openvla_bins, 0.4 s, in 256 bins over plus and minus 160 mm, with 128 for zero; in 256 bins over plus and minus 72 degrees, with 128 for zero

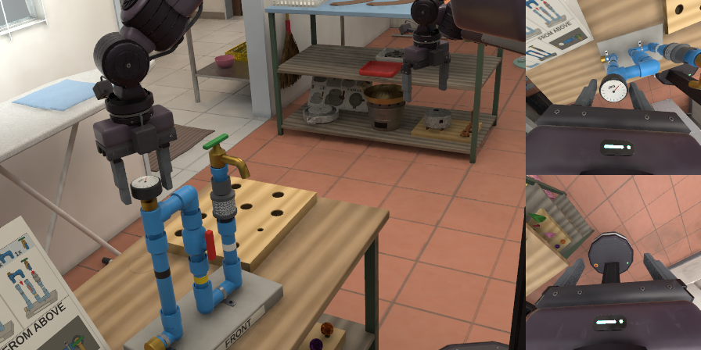R 413 -214 1612, 9 89 45, 86 -30 42, 110. L -182 21 990, 9 89 45, 83 -32 46, 59. Base. Camera 1588, -8 -89 -45

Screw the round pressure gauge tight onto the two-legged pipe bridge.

128 128 128 128 128 128 255 128 128 128 121 53 90 138 128 128 128
